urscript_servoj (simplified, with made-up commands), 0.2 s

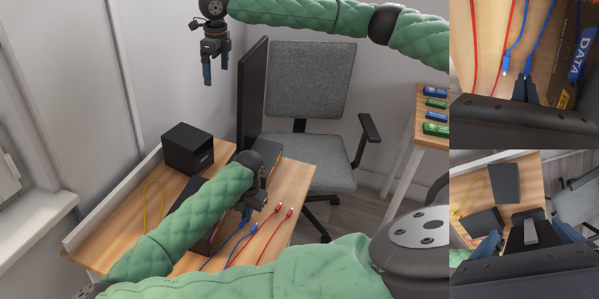R joints 84 29 -79 87 84 -98 30, 871 -73 1122, 0 0 -100, 46 -89 0, 110. L joints 49 33 -79 113 54 -91 6, 591 31 778, -1 0 -100, 94 34 -1, 3. Torso joints 763. Base. Camera 89 499 1596, 62 -47 -63, -61 -79 -1
right: servoj([1.4746, 0.4999, -1.3765, 1.5170, 1.4715, -1.7107, 0.5278])
right: rq_move(0)
left: servoj([0.8525, 0.5776, -1.3813, 1.9647, 0.9354, -1.5880, 0.1016])
left: rq_move(248)
set_torso([0.763])
set_base([0.000, 0.000, 0.0000])

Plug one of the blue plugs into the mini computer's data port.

right: servoj([1.4756, 0.5011, -1.3725, 1.5266, 1.4725, -1.7102, 0.5401])
left: servoj([0.8538, 0.5779, -1.3802, 1.9671, 0.9370, -1.5904, 0.1026])
left: rq_move(255)
set_base([0.000, 0.000, 0.0001])
